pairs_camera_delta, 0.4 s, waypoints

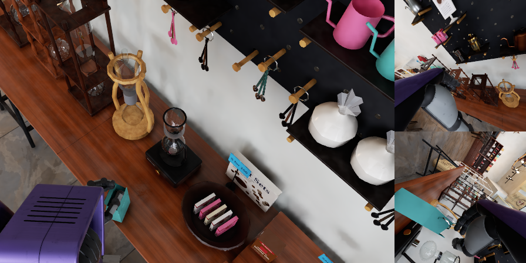R -330 234 1484, 67 -59 46, -73 -65 23, 24, tips 26 57 217, 42 107 219, 11 107 219, -17 71 108, -37 68 99. L -556 -389 859, -8 49 87, -2 87 -49, 168, tips 26 19 216, 37 -182 218, 7 -183 219, -22 -184 213, -49 -181 180. Camera 1674, 8 -49 -87

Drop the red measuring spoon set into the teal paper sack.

R: position x=+3 y=-15 z=-29 grip=+15 thumb thumb_x=+0 thumb_y=-8 thumb_z=+0 index index_x=+0 index_y=+8 index_z=+0 middle middle_x=+0 middle_y=+8 middle_z=+0 ring ring_x=+0 ring_y=+0 ring_z=+7 little little_x=+1 little_y=+0 little_z=+4 | L: position x=+0 y=+0 z=+0 rotation rx=+0.0 ry=+0.0 rz=+0.0
